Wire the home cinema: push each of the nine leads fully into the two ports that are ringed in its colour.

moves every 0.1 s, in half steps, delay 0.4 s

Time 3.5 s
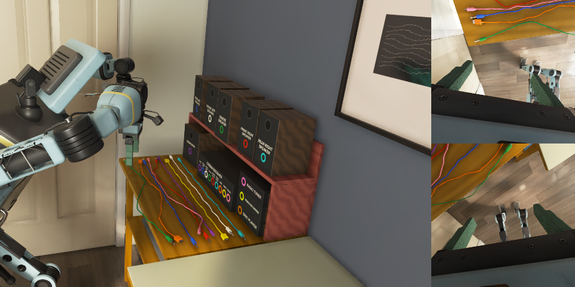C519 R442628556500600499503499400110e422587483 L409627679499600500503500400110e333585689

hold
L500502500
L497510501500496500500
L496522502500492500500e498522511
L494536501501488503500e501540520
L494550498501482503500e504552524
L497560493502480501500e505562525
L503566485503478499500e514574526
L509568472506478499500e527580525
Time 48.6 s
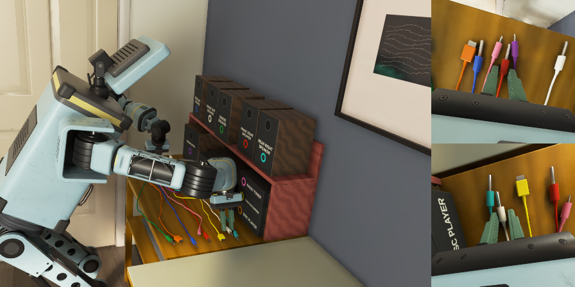C519 R529695566514593465407500463018e498623514 L440696714484593534592501540020e382620726

L501504503503500499480
hold
hold
L502506501500500500500
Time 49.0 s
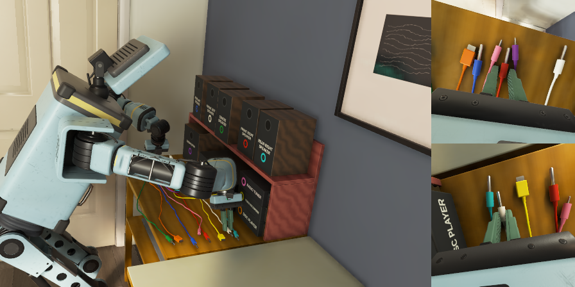C519 R529695566514593465407500463011e498623514 L439696714484593534592501540020e381620726

hold
hold
R501482503500498500500
R498454506500496500500
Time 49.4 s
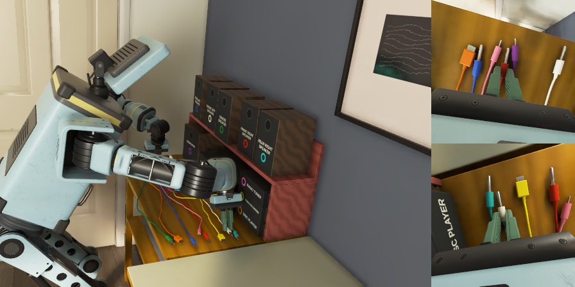C519 R529695566514593465407500463011e499623514 L439696714485593535592500540011e381620726

R491424516500486500500
R484410526500478500500
R481402533500470500500
R478404541499464502500
R474414550499462502500
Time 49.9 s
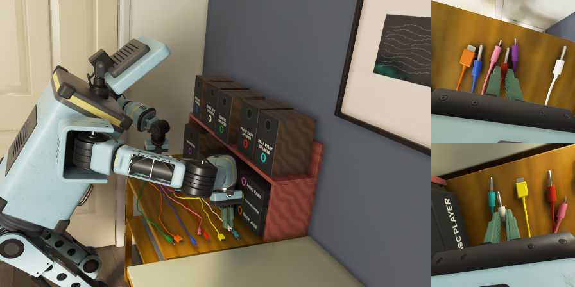C519 R529690566515593465408500461011e499620513 L439696714484592535592501540011e381621726

R468428560500462500500
R463446571500462500500e503466543
R460460578500462500500e501458557
R457478588500462500500e499460567
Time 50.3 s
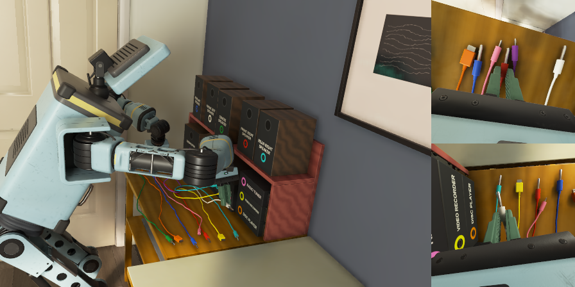C519 R524667574523593470421500439011e499609515 L439696714484592535592500540011e381620726

R454488596500462500500e496472575
R453496599499462502500e495486578
R452500601500462500500
R451502603500460500500
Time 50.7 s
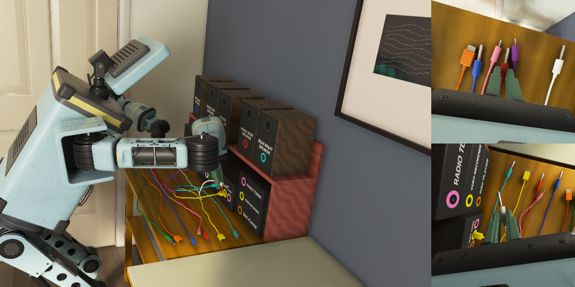C519 R516656590531593478441500419011e499600527 L439696714484592535592501540011e381621726

R452508601500460500500
R456516597500462500500
R459526595502462501500
R464538593502462501500
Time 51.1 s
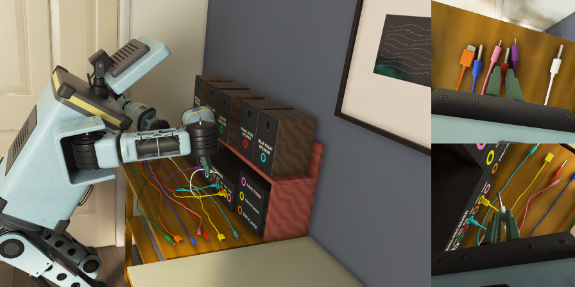C519 R507655609535593486464499407011e498599540 L439696714484592535592501540011e381620726

R469550591500462500500
R474562587500462500500
R480570581503462499500
R495576563503462499500
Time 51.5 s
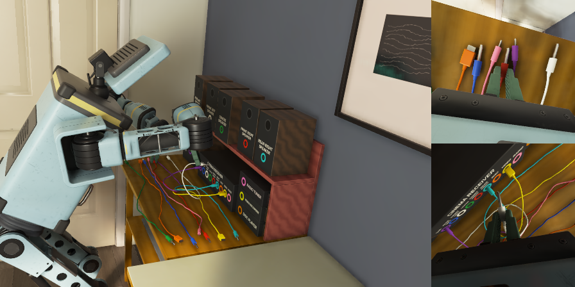C519 R495660633537593498496499400011e493602561 L439696714484592535592501540011e381620726

R508576547500466500500
R521556531500478500500
R529534519502488501500
R522514510502494501500
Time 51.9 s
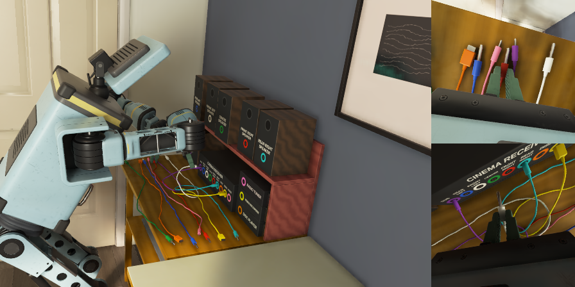C519 R490671649537593507521499402011e488609571 L439696714484592535592501540011e381620726

hold
hold
hold
hold
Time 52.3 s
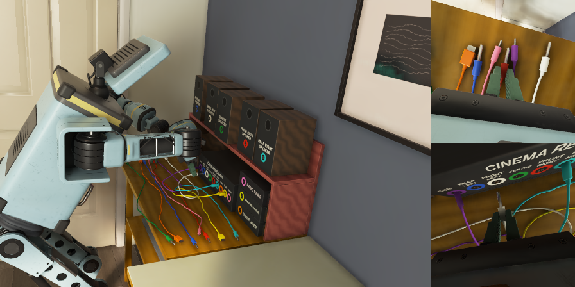C519 R493683657534593514539499408011e486616574 L439696714484592535592501540011e381620726

hold
hold
hold
hold
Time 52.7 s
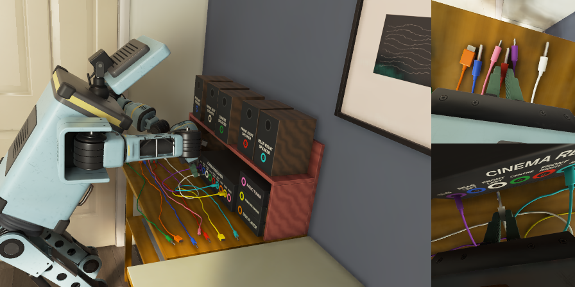C519 R494684657534593515540500408011e486617574 L439696714484592535592500540011e381620726

hold
R508500501
R514500504
R514502504
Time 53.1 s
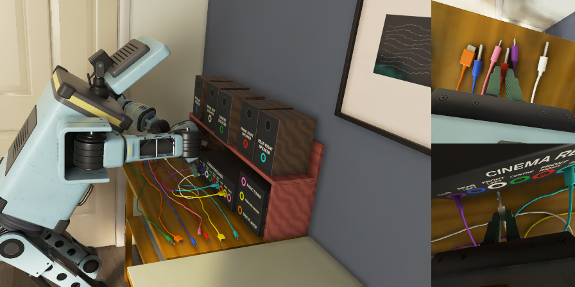C519 R494684657534593515540500408011e486617574 L439696714484592535592500540011e381620726

R511502505
R515500506
R519500511
R524500510
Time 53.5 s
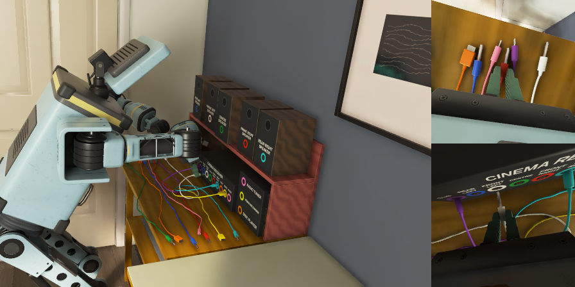C519 R496684658534593514540500408011e486617574 L439696714484592535592501540011e381620726

R524500510
R524500510501500498500
R525500508
R526500509502500496500
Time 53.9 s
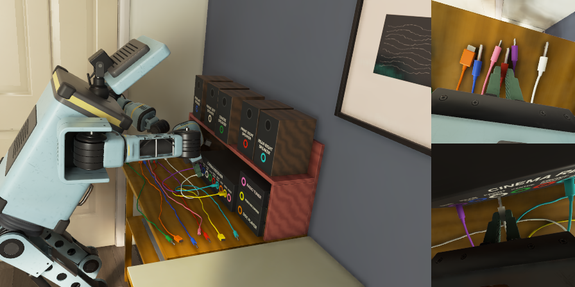C519 R499684659534593514540500408011e485617576 L439696714485592535592500540011e381621726

R525500508
R529500508502500494500
R535500509504500491500
R537500510
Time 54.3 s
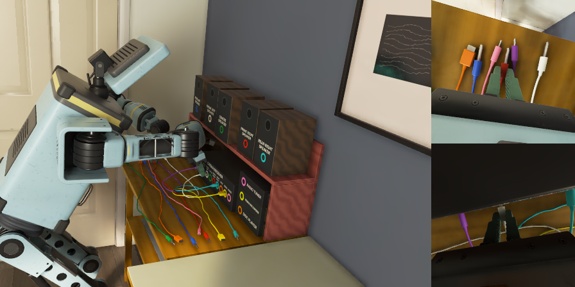C519 R503684661534593514540500408011e484618577 L439696714485592535592500540011e381621726

hold
hold
hold
hold
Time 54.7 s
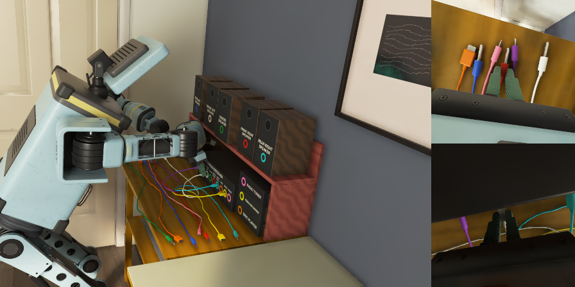C519 R503684661533593513540499408011e484618578 L439696714485592535592500540011e381621726

R518500503502500496500 L504486502
R502500501500500500511 L505464498499504502500
R498500499 L510442491500510500500e497472503
R494498498 L511426485500516500500
R490480489501502498500 L514414478500522500500
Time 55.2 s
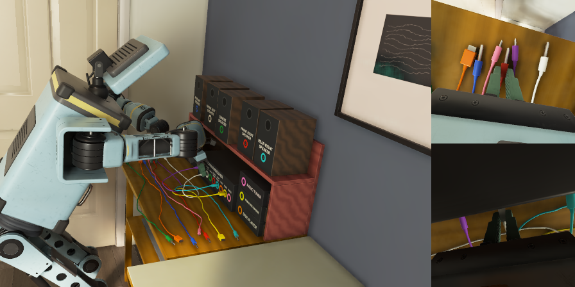C519 R503684661533593513540499408011e484618578 L439695714485592535592500540011e381620726

R484466478501506498500 L519412471500528500500
R486464452500516500500 L526418465499532502500
R489472424500528500500 L529426463499532502500e527466494
R494484408500534500500 L534438456500532500500
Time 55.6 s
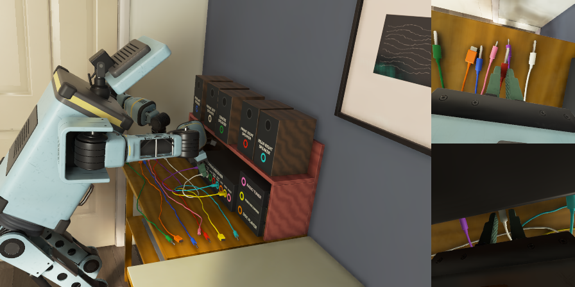C519 R503683661533593513539499408022e485617577 L442682712488593536595500531011e380614726

R496494403499536502500 L538448447500534500500
R501496402499538502500 L542462442500532500500
R501498402500538500500 L547474437500532500500
R499500402500538500500 L552486431500534500500e566482474
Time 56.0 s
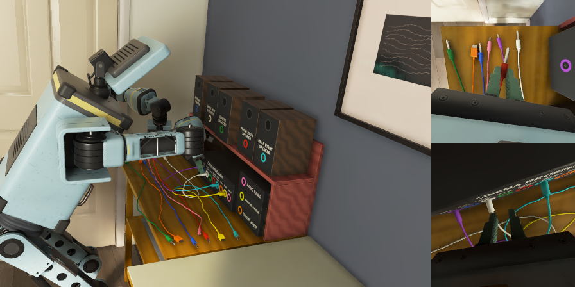C519 R500676648536593508525499403022e491611566 L448664704497593537600500508011e385608725

R499502402499538502500 L556492426500534500500
R501502402497538501500 L557496422500532500500
R499502402498538499500 L556502420500532500500
R498500403500538500500 L556502422500532500500
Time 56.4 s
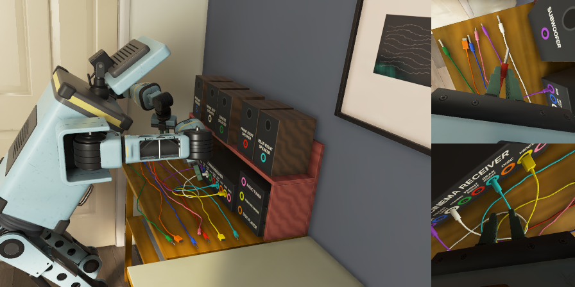C519 R500675630537593500501500400022e496610555 L456657693505593537599501486011e394605723

R498500403500538500500e506494431 L556504422498534499500e565496456
R497502405499538502500 L555510423498534499500e558500456
R497500405497538501500 L553516427500534500500e554504456
R497500405498538499500 L552526429500532500500e549510458
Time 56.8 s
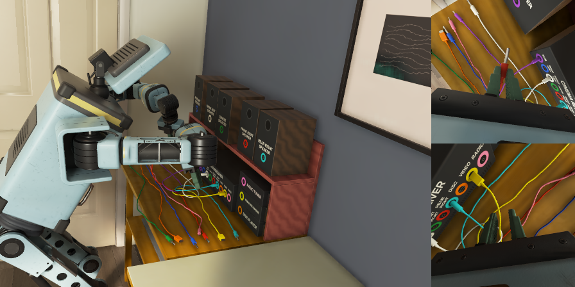C519 R500675608535593490473500404022e499609540 L468656676513593535592501462011e410603715

R499502406500536500500 L549534432500532500500
R498506403500536500500 L546546435500534500500
R497504405498538499500 L545554437498534499500
R497504407499538502500 L544560443499532497500
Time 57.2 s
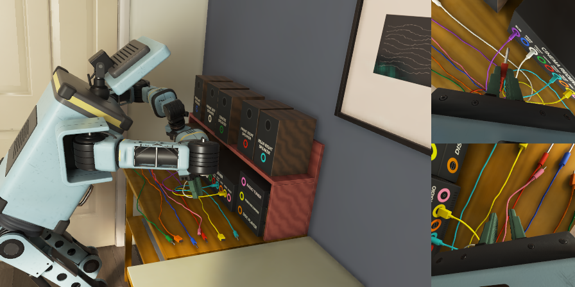C519 R500676587531593480446500416022e500609524 L480658659521593530580501439011e423603705

R497508407499536502500 L542564453501532498500e525530467
R498514410498534499500 L537564470500530500500e517528477
R497522420498532499500 L533560488500526500500
R497530446500522500500 L531542505498518499500
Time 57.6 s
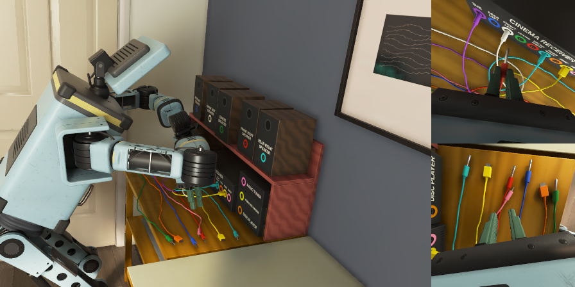C519 R499676564524593471422500437022e496610502 L492670643529593523559501420011e434611694

R498534473500510500500 L528522512498508499500
R499522491 L518508510
R501508498
R500500500500500500500
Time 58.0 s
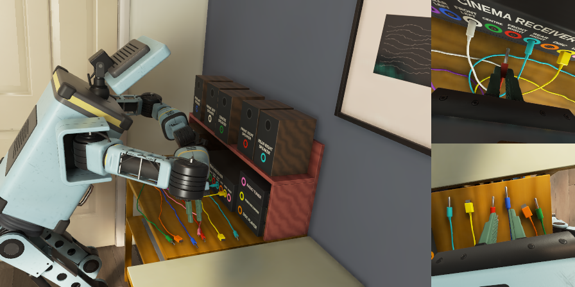C519 R499679547517593466410500456022e491612489 L499682638533593517543502410011e436616690

R500500500
hold
hold
hold
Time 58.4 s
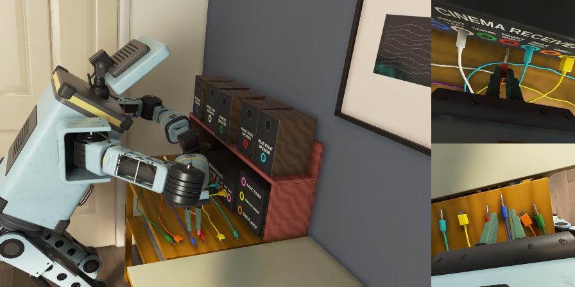C519 R498684543515593466408500460022e489614487 L503685639534593515539501408011e437618690

R500522500500502500500e503502503 L506500502
R502544501500504500500 L510500507
R502546501 L512500507
R500536500 L511500505
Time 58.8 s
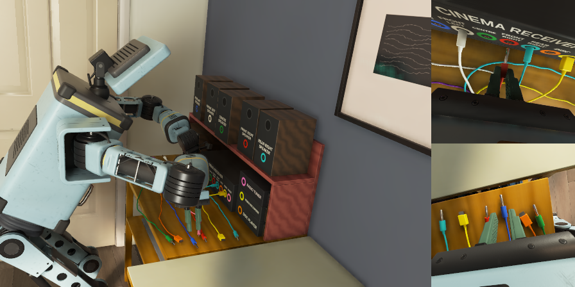C519 R498684543515593466408500460022e489614487 L503685639534593515539501408011e437618690

R500526500 L515500505
R500520500500500500478 L521500507
R500512500 L522500510
L522498510
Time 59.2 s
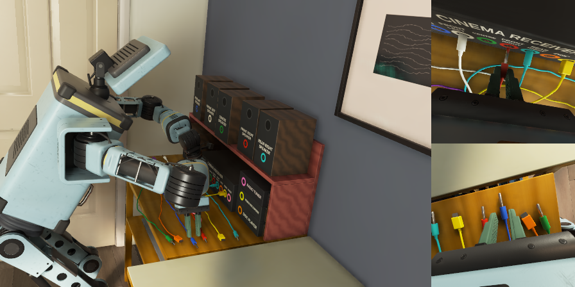C519 R499692543514593465408500462022e490618489 L505685641533593515540501408011e437618689

L526498511
L526498511
L529498513502502494500e505494493
L527498514e504492495
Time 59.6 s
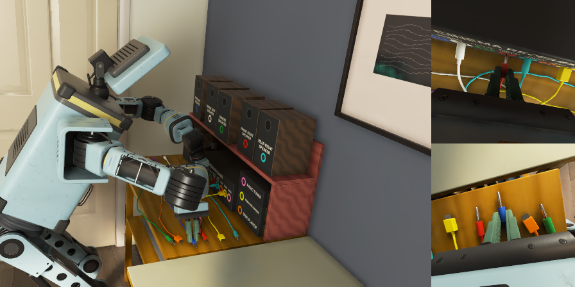C519 R498695543514593465408500462011e490619489 L508685642533593515540501408011e438619688

L527498514503500493500
L531498518
hold
hold
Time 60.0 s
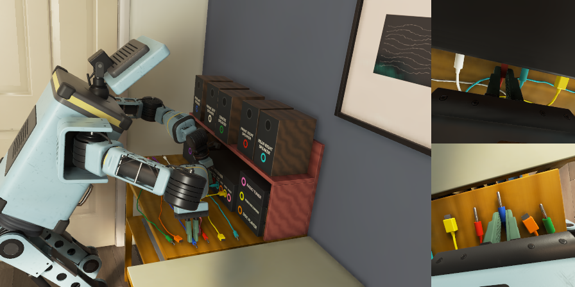C519 R498695543514593465408500462011e490619489 L511685643532593515539501408011e438618687

hold
hold
R503480503500498500500 L516498509502500494500
R503454508500496500500 L502500501501500498511
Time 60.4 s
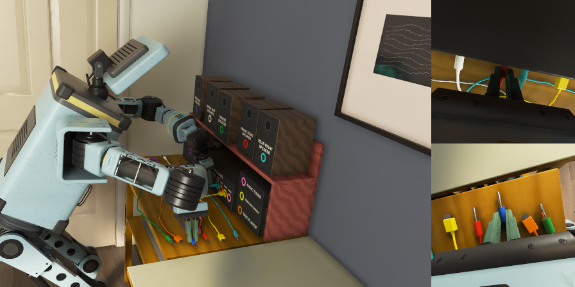C519 R498695543515593465408500462011e490619489 L511685643532594515539502408011e439618686

R502428520500488500500 L498500499500500500500
R497412533501480498500e508456512 L496498500
R494402545501474498500e513448525 L485482500501498498500
R493402556501470498500 L474464504501494498500
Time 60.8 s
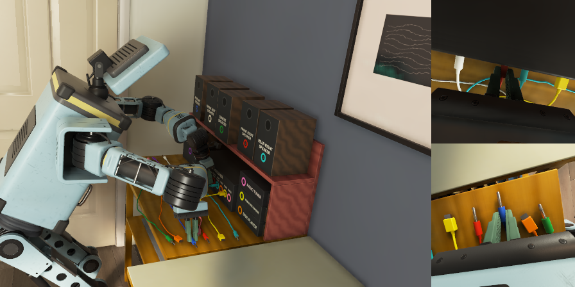C519 R498693543515593465408500461011e490618489 L511685643531594515539502408011e439618687

R492412569502466496500 L455464524500484500500
R494424580502462496500 L440468548500474500500e466474548
R490442594502462496500 L431484564500466500500e456480557
R489458606503462497500 L430492570500464500500e451490557
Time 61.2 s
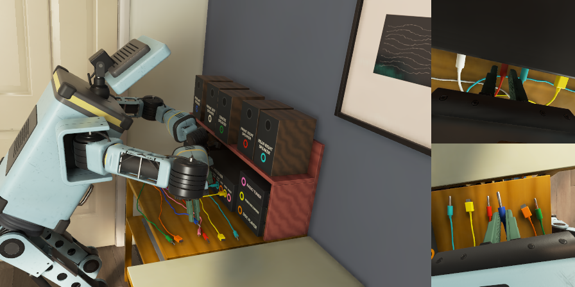C519 R498675550520593469414502449011e492610491 L510683643531594515540502408022e438617688

R487478612503464499500 L432500571500464500500e452498551
R488490613503464497500 L434498572500462500500e448498549
R488498614505466498500 L432500571500462500500e448498545
R488500614504466500500 L430500570502464501500e443500545
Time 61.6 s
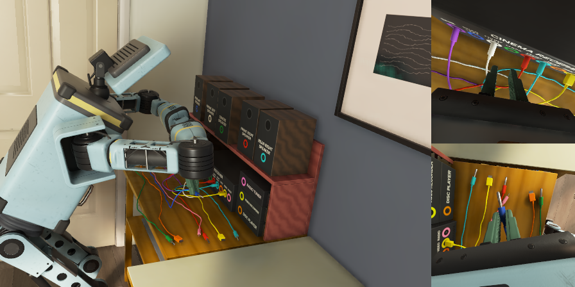C519 R496657570531592478434505425011e497599510 L496676654528594522558501419022e428613701

R487500616504466500500 L430500570502464501500e443500541
R487500616503466497500 L432500571500462500500e436500542
R487504616505464498500 L432500571500462500500e433502539
R488508614505464498500 L430500570500464500500e430500535
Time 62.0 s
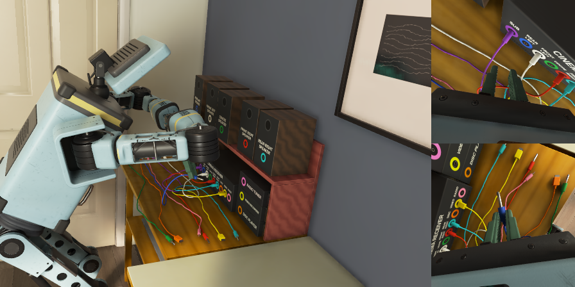C519 R493655592536592488453507412011e499598526 L483676668522593528576501436022e419612709

R487518612504466500500 L431500568502464501500e429498533
R487528610504464500500 L431502568502462501500e429502528
R489538606504464500500 L433502569500462500500e430504522
R489550602504466500500 L431504568500464500497e427504518
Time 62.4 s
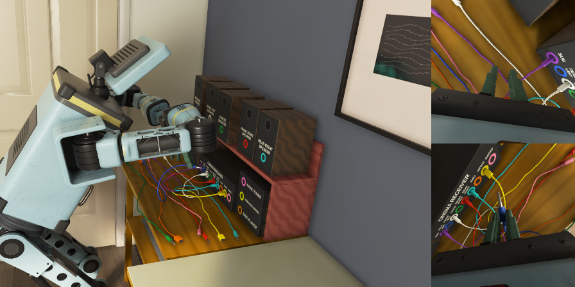C519 R490656618538592500478509403011e497598546 L468676683514593533591501459022e405612718

R490560598504466500500 L431504568502464501500e428500515
R495566592506466501500 L432508567502464501500
R505574574506466501500 L435514564500464500500
R514574554504470500500 L443522556500468500500
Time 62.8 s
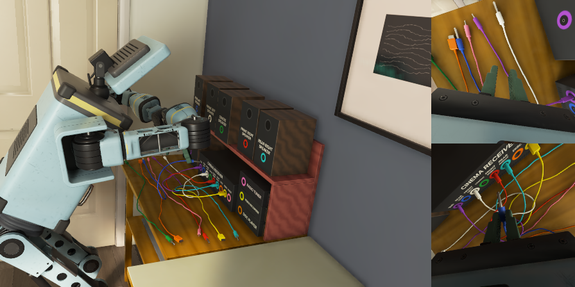C519 R487661642537592512504511401011e492603562 L453676698504593536599501487022e389613724

R527556533503478499500 L464530539500480500500
R531534518502488501500 L481534518500490500500
R524516506 L493522506
L499508502
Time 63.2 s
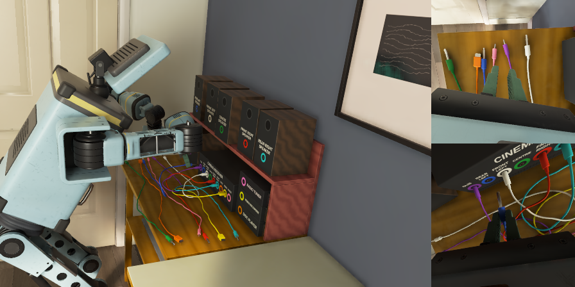C519 R486675662531592524529515405011e486612574 L438678713494593537599501514019e373613727

hold
hold
hold
R502500501
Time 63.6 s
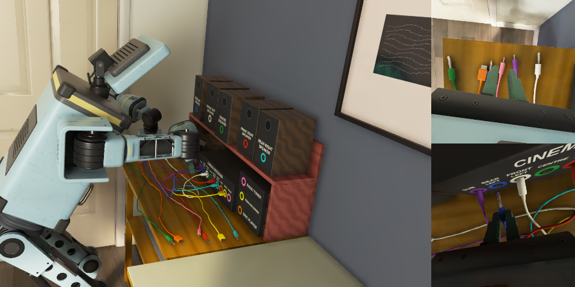C519 R491684667528592528539516409011e485618576 L432684718490593536597501524019e368615727

hold
hold
hold
hold
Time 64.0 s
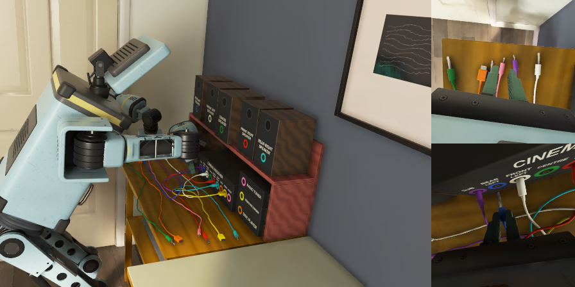C519 R491684667528592528539516409011e485618576 L432684718490593536597501524019e368615727

hold
hold
hold
hold
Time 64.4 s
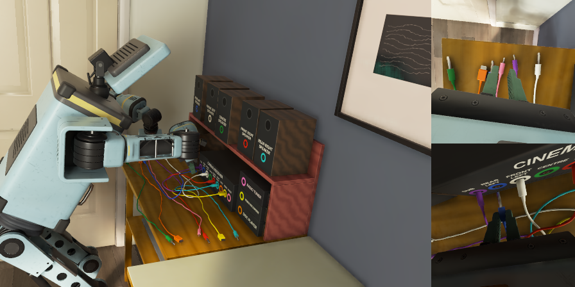C519 R491684667528592528539516409011e485618576 L432684718490593536597501524019e368615727

hold
hold
hold
hold
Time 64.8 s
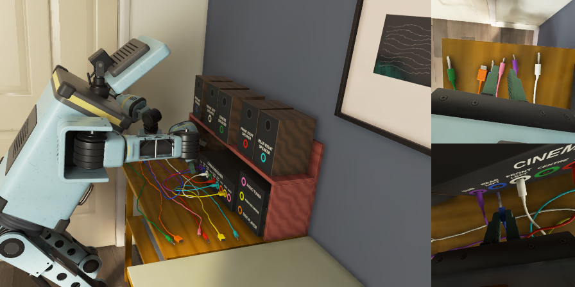C519 R491684667528592528539516409011e485618576 L432684718490593536597501524019e368615727

hold
R504500500 L503524499502510501500
R509500499 L503546499502518501500
R512500503 L502548501500512500500
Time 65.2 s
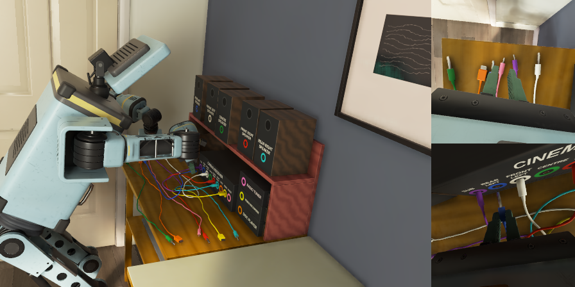C519 R491684667528592528539516409011e485618576 L432684718490593536597501524019e368615727

R511500505 L502536501
R515500506 L500528500
R520500509 L500520500500500500481e506502501
R524500510 L496518498e506498501
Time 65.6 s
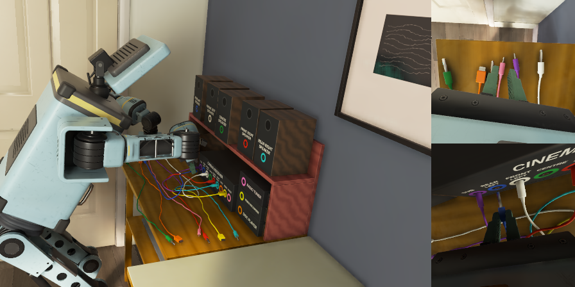C519 R492684667528592528539516409011e485618576 L432689718492592537598501517019e368617727

R524500510
R526498511
R524498510
R528498510502500494500 L500506500
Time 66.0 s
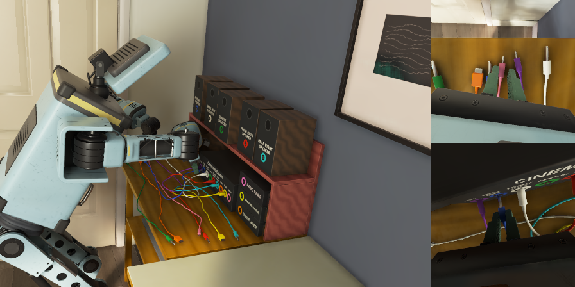C519 R495684669528592528539516409011e484620577 L433696718493592538599501516010e370618727

R529498508
R527498507502502494500
R534498508503502493500
R534498508506502492500
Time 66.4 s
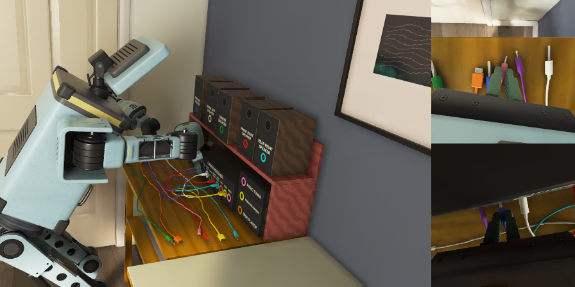C519 R499684670527592527539516409011e483620579 L433695718493592538599501516009e370618727

hold
hold
hold
R516498503502500496500
